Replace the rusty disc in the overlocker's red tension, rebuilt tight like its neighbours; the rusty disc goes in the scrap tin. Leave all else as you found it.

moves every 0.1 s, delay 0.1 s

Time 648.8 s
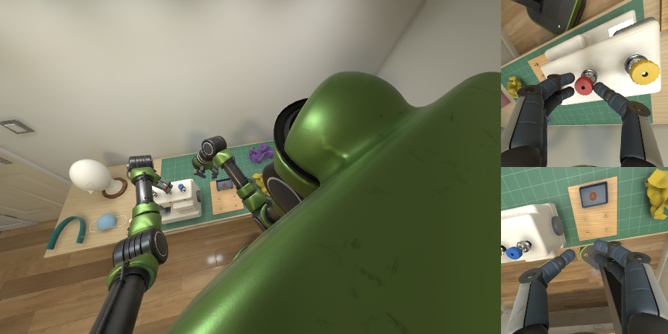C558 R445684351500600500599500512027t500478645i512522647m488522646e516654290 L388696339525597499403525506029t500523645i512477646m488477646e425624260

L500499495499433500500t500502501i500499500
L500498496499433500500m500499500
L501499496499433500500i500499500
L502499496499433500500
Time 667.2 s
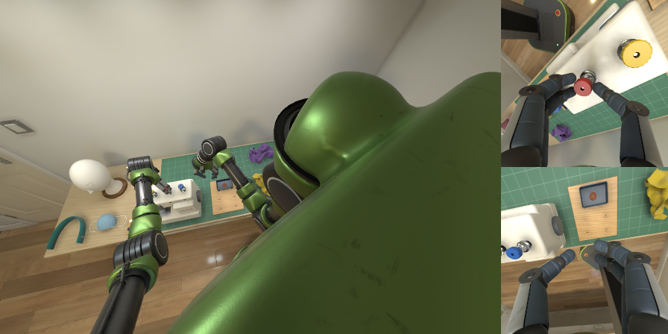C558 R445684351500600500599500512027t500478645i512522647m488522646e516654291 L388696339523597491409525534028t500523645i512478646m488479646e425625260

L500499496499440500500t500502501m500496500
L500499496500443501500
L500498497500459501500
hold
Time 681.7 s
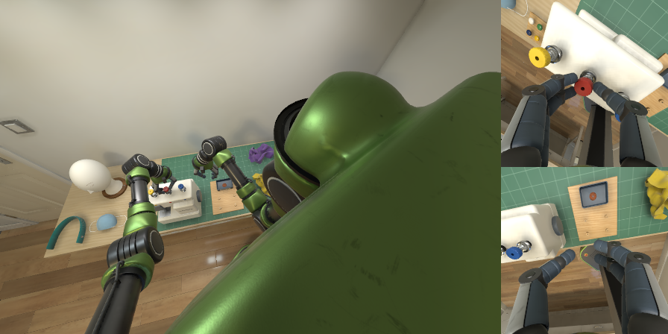C558 R445684351500600500599500512027t500478645i512522647m488522646e516654291 L389697340480597486577524559022t500521646i512482647m488482647e423623260

L500499498500503500500t500487495i500509497m500508497
L501499497500513500500t500480491i500514494m500514494
L501499497500525500500t500482492
L501498496500534501500t500483493i500513495
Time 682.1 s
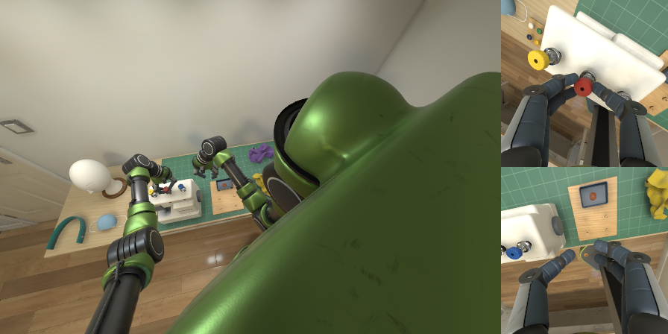C558 R445684351500600500599500512027t500478645i512522647m488522646e516654290 L389697340478597488584524548018t500518645i512484646m488483646e423623260

L500498496500537501500t500482492i500514494m500515494
L500498495500538500500t500483493i500513495m500514494
L500498495499538500500t500480492i500515494m500516494
L499498495499538500500t500478491i500517494m500517493
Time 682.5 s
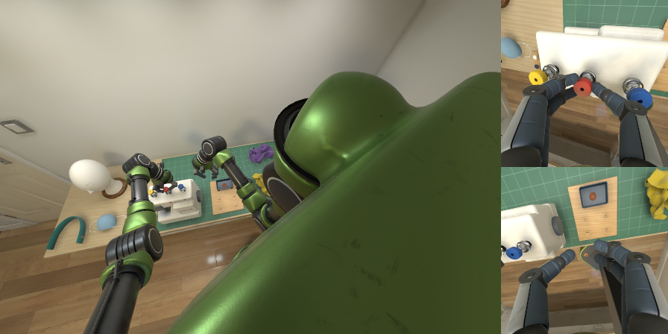C558 R445684351500600500599500512027t500478645i512522647m488522646e516654290 L389697339475597500597525502017t500518644i512484646m488483646e422621261

L499498496499538501500t500477490i500518493m500518493
L499498496500538500500
L499498495500538500500i500517493
L498498496500538500500
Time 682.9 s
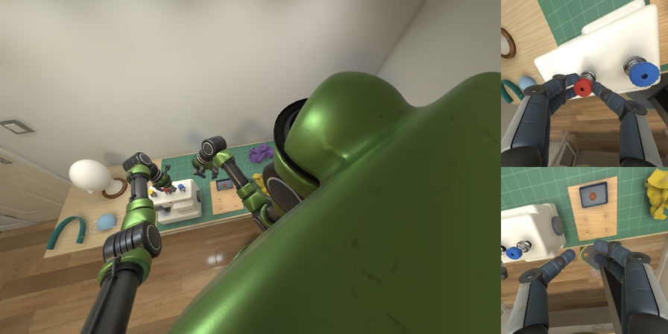C558 R445684351500600500599500512027t500478645i512522647m488522646e516654290 L389697339477597510590525464017t500518644i512484646m488484646e422619263

L498498496500538501500
L498498496500538501500
L497498496500537501500
L498498497499530501500
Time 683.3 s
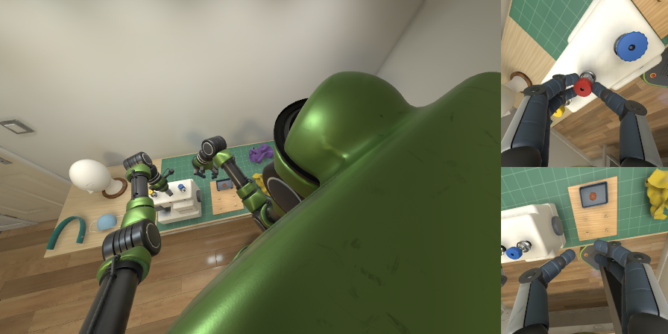C558 R445684351500600500599500512027t500478645i512522647m488522646e515654290 L389697339484597519566525429017t500518644i512484646m488484646e422618264

L498498497499521501500
L498498497500515501500
L498498497500513501500
L498498497500513501500
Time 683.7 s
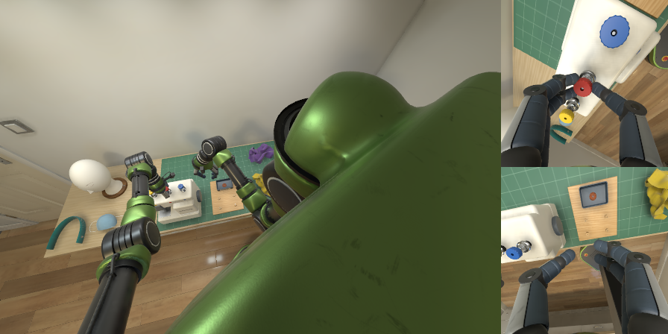C558 R445684351500600500599500512027t500478645i512522647m488522646e516654290 L389697338488597521546524415017t500518644i512484646m488484646e422617265

L498498498500514501500
L497498498501521501500
L497498498501527501500
L497498498501526501500
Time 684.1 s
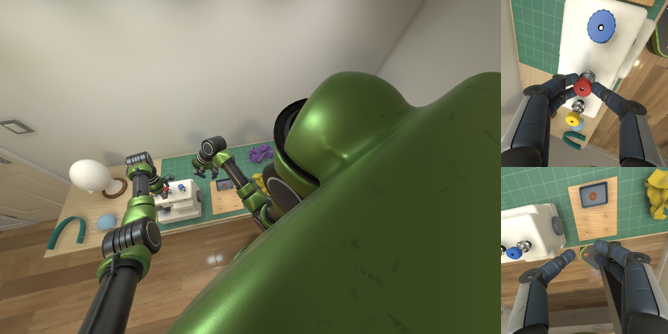C558 R445684351500600500599500512027t500478645i512522647m488522646e515654290 L389697338493597523527524407017t500518644i512484646m488483646e422617265

L497498498500521501500
L497498498500516501500
L497498498500514501500
L497498498500513501500
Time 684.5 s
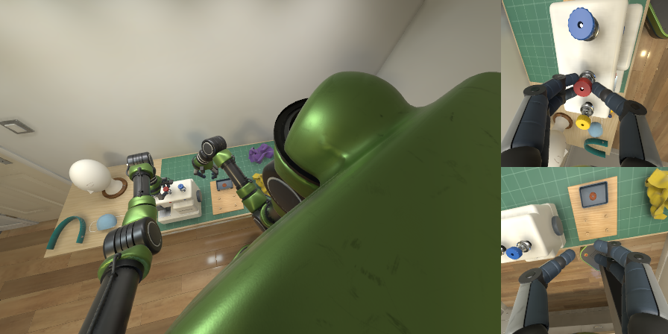C558 R445684351500600500599500512027t500478645i512522647m488522646e515654290 L389697338498597524506524403017t500517644i512484646m488483647e423617265

L497498498501514501500
L497498499501520501500
L497498499501527501500t500478491i500518492m500519492
L497498499500526501500
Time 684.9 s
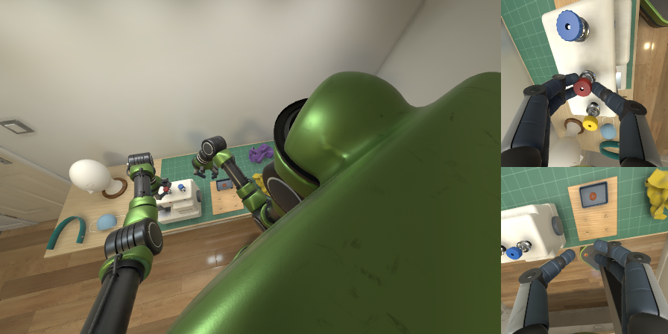C558 R445684351500600500599500512027t500478645i512522647m488522646e515654291 L388697338505597524480524405017t500517644i512484646m488483647e423618265

L497498499500521501500
L497498499501516500500
L498498499501514500500
L498498499501513501500
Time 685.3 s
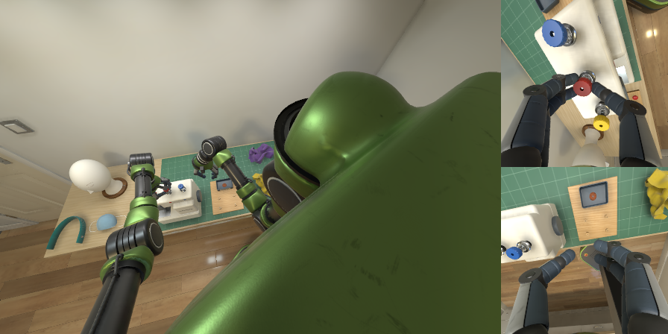C558 R445684351500600500599500512027t500478645i512522647m488522646e515654290 L388697338510597522461524411017t500517645i512483646m488483647e423619264

L498498499501513501500
L500499498500496500500
hold
hold
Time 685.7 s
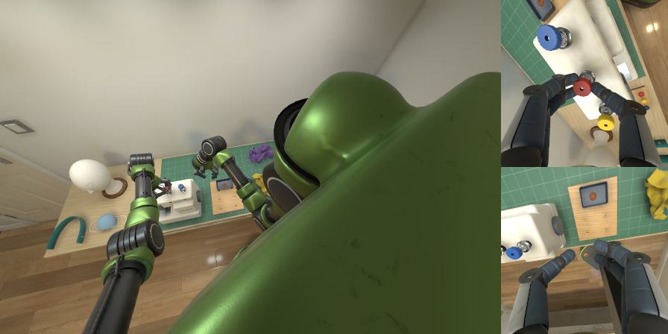C558 R445684351500600500599500512027t500478645i512522647m488522646e516654291 L388697338510597521461523411017t500517645i512483646m488483647e424618265

L500499498
hold
L500499498501502500500
L500499498501507500500t500482492i500517493m500518492
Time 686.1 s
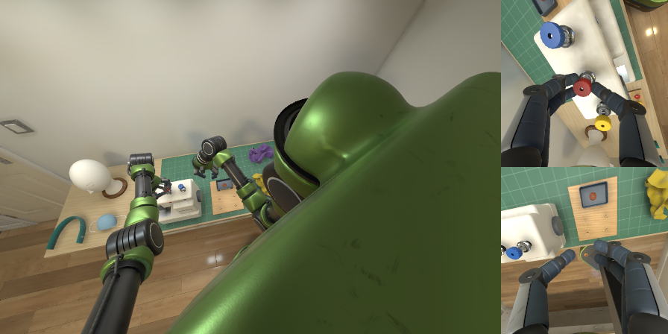C558 R445684351500600500599500512027t500478645i512522647m488522646e516654290 L388697338509597522461524411017t500517645i512484646m488483647e424619264

L499499498501512500500t500487495i500513495m500514494
L499499498500514500500t500485494i500514494m500515494
L499499498500515500500t500482493i500516493m500517493
L500499498500515500500t500480491i500519492m500519492
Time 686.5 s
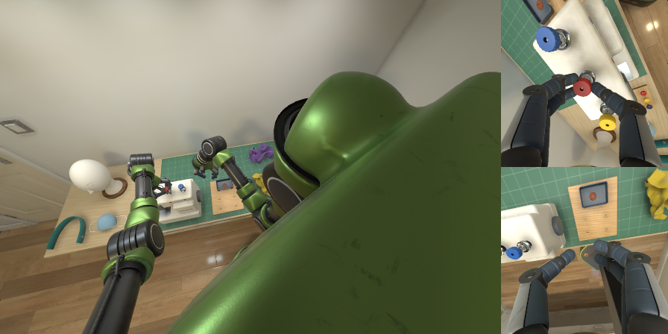C558 R445684351500600500599500512027t500478645i512522647m488522646e516654290 L388697338513597520448523418018t500517645i512483646m488483646e424619264

L500499498501512500500t500479491i500520492
hold
hold
hold
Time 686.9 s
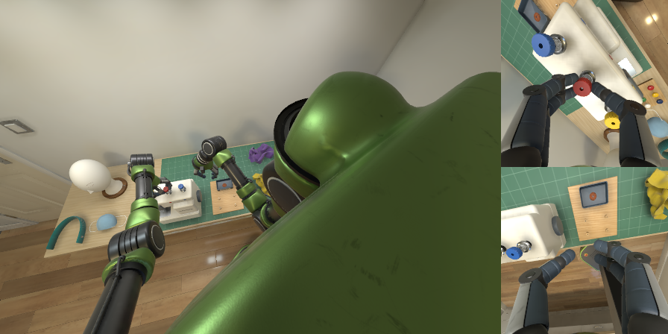C558 R445684351500600500599500512027t500478645i512522647m488522646e516654290 L388697338514597519441524423017t500517644i512483646m488483646e424620263

L501499498500501500500
hold
hold
Lt500484494i500515494m500515494
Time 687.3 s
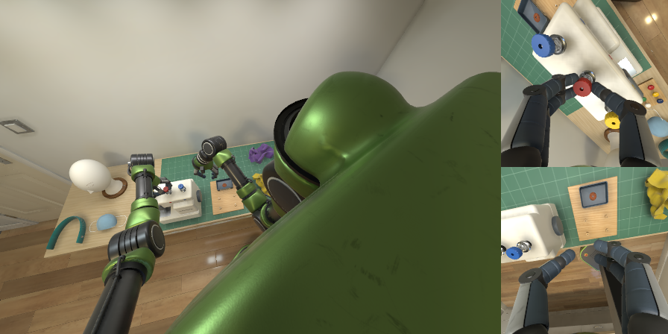C558 R445684351500600500599500512027t500478645i512522647m488522646e516654290 L388697338515597519441524423019t500518645i512483646m488483647e424620264

Lt500495498i500505498m500505498
L500499498501501500500t500501500i500499500m500499500
L500497498501502500500t500502500i500498500m500498500
L500491498t500503500i500497500m500497500
L500483498502501499500t500504500i500496500m500496500
L500471498504500497500t500513500i500487499m500487499
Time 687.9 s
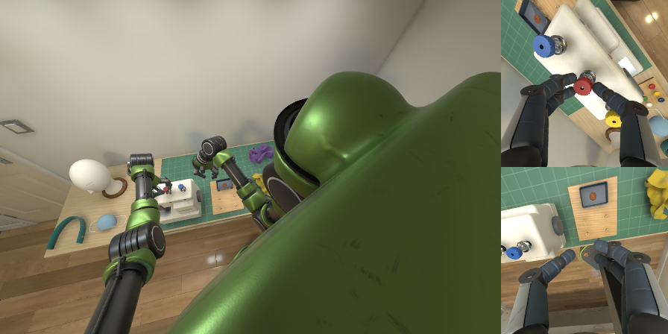C558 R445684351500600500599500512027t500478645i512522647m488522646e516654290 L388694338515597520440525424027t500522645i512479647m488479647e425621262

L500462497505499496500t500517501i500482500m500482500
L500455497506499495500i500485500
L500452497506499495500t500509500m500491500
L500457497506500496500
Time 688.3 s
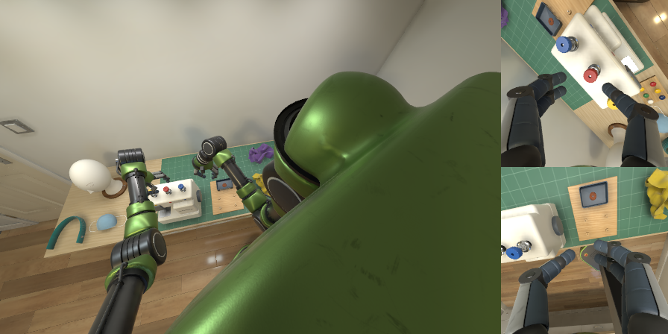C558 R445684351500600500599500512027t500478645i512522647m488522646e516654291 L388679338520594527442534425058t500538646i512463646m488463647e424625259

L500466498505500496500
L500479498
hold
hold
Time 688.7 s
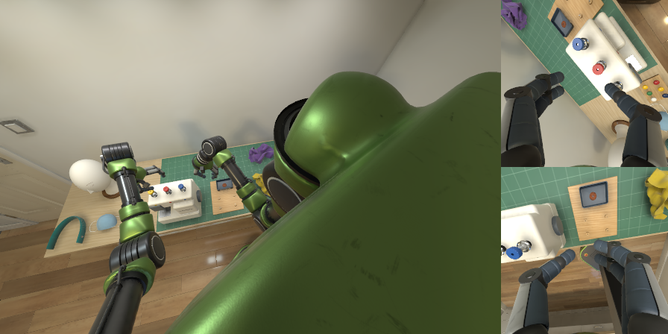C558 R445684351500600500599500512027t500478645i512522647m488522646e516654291 L388672338523593530443538427060t500539645i512462646m488462647e423626257

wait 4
L501500499
hold
hold
hold
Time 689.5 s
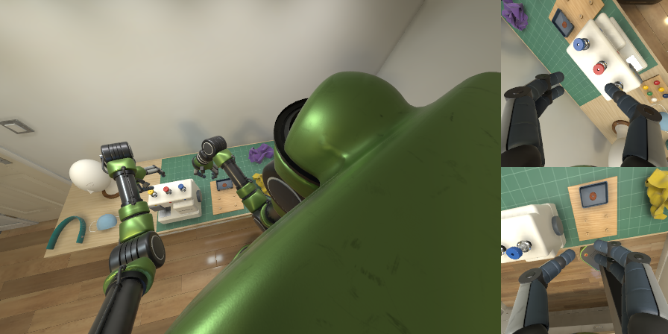C558 R445684351500600500599500512027t500478645i512522647m488522646e516654291 L388672338523593530443538427060t500539645i512462646m488462647e423626257

hold
hold
hold
hold
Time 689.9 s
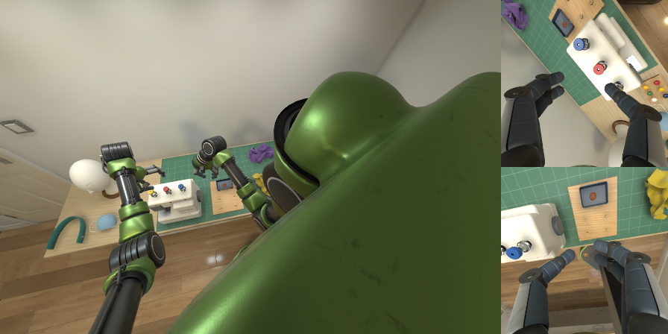C558 R445684351500600500599500512027t500478645i512522647m488522646e516654291 L388672338523593530443538427060t500539645i512462646m488462647e423626257

hold
hold
hold
hold
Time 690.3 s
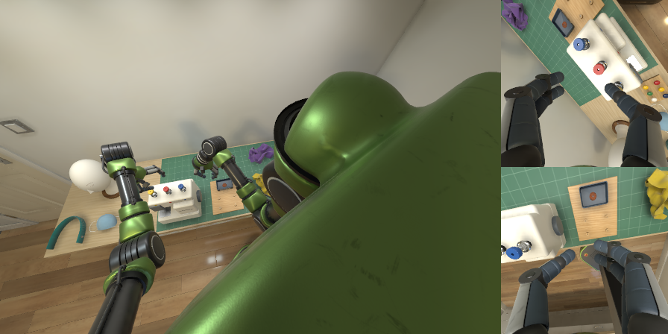C558 R445684351500600500599500512027t500478645i512522647m488522646e516654291 L388672338523593530443538427060t500539645i512462646m488462647e423626257

done
